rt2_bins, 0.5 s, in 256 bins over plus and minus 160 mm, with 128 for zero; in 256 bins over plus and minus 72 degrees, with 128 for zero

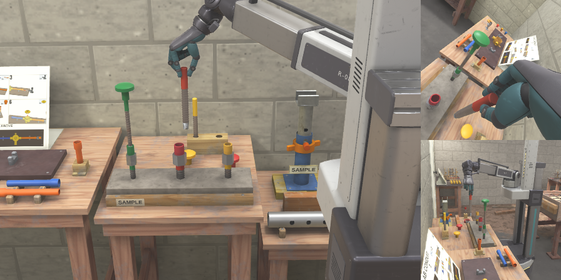R 575 532 1124, 0 -1 -100, 5 100 -2, 13, tips 15 33 122, 24 60 122, 6 61 122, -8 28 65, -17 31 56. Base. Camera -830 449 1566, 90 1 -43, 0 -100 -2

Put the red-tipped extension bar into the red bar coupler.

0 76 149 138 128 128 146 255 128 128 128 128 128 128 128 128 128 128 128 128 128 128 128 128 128 128
